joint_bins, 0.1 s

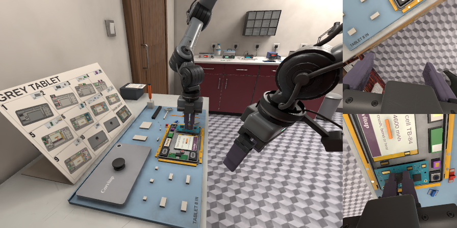R joints 28 22 -91 83 -47 -51 49, 228 -61 39, 0 0 -100, 99 -13 0, 12. L joints -57 20 -3 122 -24 -46 -12, 110 214 138, 18 -21 -96, -77 -64 0, 94. Torso joints 727. Base. Camera 254 511 395, 7 -88 -47, -100 -8 -1

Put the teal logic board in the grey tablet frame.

128 127 127 126 130 129 126 24 128 128 128 128 128 128 128 254 128 128 128 128
